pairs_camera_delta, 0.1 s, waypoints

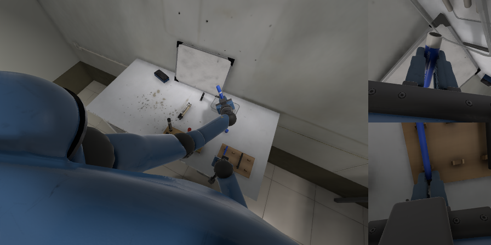R 205 219 826, 20 11 97, 88 41 -23, 9. L 244 -147 937, 7 -58 81, -89 33 32, 19. Base. Camera 1603, 0 -49 -87

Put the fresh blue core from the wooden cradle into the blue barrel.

R: position x=+1 y=-20 z=-31 rotation rx=+0.0 ry=-0.3 rz=-0.5 grip=-1 | L: position x=-15 y=-19 z=-5 rotation rx=-0.3 ry=+0.6 rz=-0.3 grip=-19 | base forward=+0 left=+0 turn_left=+0.0
